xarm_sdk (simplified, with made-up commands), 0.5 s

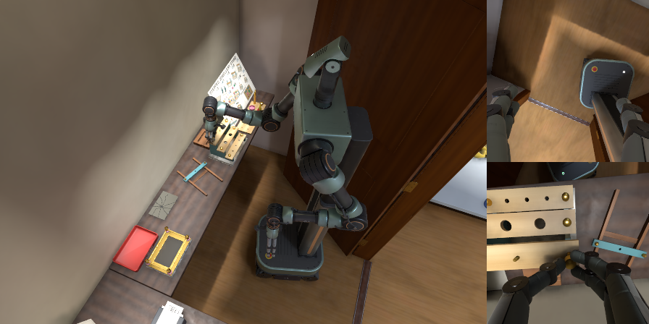R 522 -251 180, 1 1 -100, 35 94 1, 5, tips 0 -11 145, 12 11 146, -12 11 146. L 186 282 73, 0 9 -100, 3 -100 -9, 126, tips 0 75 145, 12 -74 147, -12 -74 147. Base. Camera 292 873 1513, 3 -59 -81, -100 -7 1
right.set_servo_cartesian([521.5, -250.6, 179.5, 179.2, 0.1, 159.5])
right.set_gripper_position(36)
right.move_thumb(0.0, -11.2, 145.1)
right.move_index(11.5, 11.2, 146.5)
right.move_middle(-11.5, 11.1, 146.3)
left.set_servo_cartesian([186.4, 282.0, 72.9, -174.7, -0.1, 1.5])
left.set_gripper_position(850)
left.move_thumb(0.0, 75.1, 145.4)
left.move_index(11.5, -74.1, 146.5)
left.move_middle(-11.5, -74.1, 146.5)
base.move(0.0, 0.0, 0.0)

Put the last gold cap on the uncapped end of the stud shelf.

right.set_servo_cartesian([520.4, -252.1, 165.9, 179.3, 0.0, 160.0])
right.set_gripper_position(0)
right.move_thumb(0.0, -6.0, 143.0)
right.move_index(11.5, 6.0, 144.4)
right.move_middle(-11.5, 7.8, 145.2)
left.set_servo_cartesian([186.6, 281.9, 72.8, -174.8, -0.1, 1.5])
base.move(0.0, -0.1, 0.0)
